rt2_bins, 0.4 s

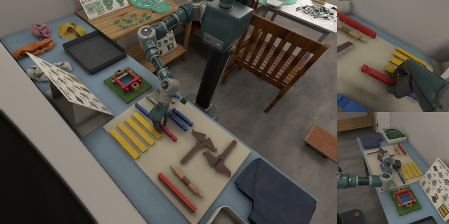R 615 126 35, 0 21 -98, 100 1 0, 12, tips 15 28 124, 15 66 126, 6 43 74, -10 40 66, -21 39 60. Base. Camera 958 439 835, -44 -36 -82, -70 72 6

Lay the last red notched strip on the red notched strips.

0 128 128 126 128 128 128 238 128 132 128 129 123 128 128 128 128 128 128 128 128 128 128 128 128 128
